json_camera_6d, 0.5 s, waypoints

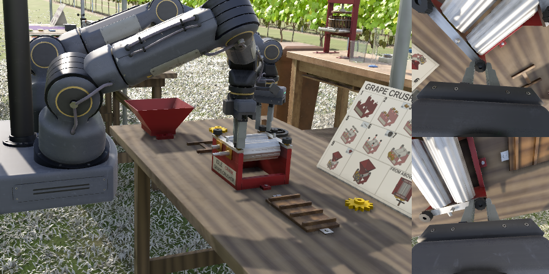R 88 14 1395, -4 96 26, 23 26 -94, 24. L 171 -34 1573, -4 96 28, -93 -14 34, 23. Base. Camera 519, 4 -96 -27
{"right": {"position": [0.088, 0.014, 1.395], "rotation": [0.972, -0.026, 0.232, 0.231, 0.262, -0.937], "gripper": 0.024}, "left": {"position": [0.171, -0.034, 1.573], "rotation": [-0.363, 0.244, -0.899, -0.931, -0.138, 0.338], "gripper": 0.023}, "base": [0.000, 0.000, 0.000]}

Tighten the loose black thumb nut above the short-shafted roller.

{"right": {"position": [0.088, 0.013, 1.395], "rotation": [0.999, 0.029, 0.030, 0.021, 0.269, -0.963], "gripper": 0.000}, "left": {"position": [0.171, -0.034, 1.573], "rotation": [-0.375, 0.237, -0.896, -0.926, -0.139, 0.350], "gripper": 0.000}, "base": [0.000, 0.000, 0.000]}
